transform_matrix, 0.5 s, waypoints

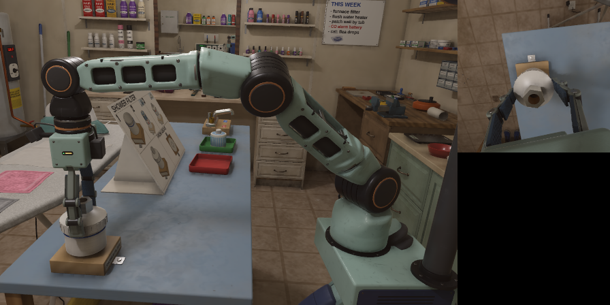R 644 78 965, 0 -1 -100, 7 -100 1, 88. Base. Camera 387 727 1329, -5 -95 -32, -100 4 3
matrix: 0.997 0.072 0.000 0.644 0.072 -0.997 -0.007 0.078 0.000 0.007 -1.000 0.965; gripper: 0.088
base: 0.000 0.000 0.000

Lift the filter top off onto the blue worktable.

matrix: 0.789 0.614 -0.004 0.644 0.614 -0.789 -0.007 0.078 -0.007 0.003 -1.000 0.965; gripper: 0.078
